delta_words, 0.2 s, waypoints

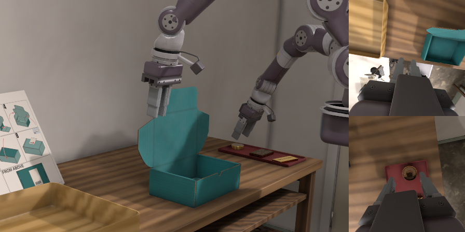R 280 437 2021, -32 92 24, 61 1 79, 68. L -32 232 1293, -12 99 10, 61 -1 80, 20. Base. Camera 503, 1 18 98, 100 -5 0

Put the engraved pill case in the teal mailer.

R right 1 down 5 away 12 tipaway 0 L away 1 B500500500
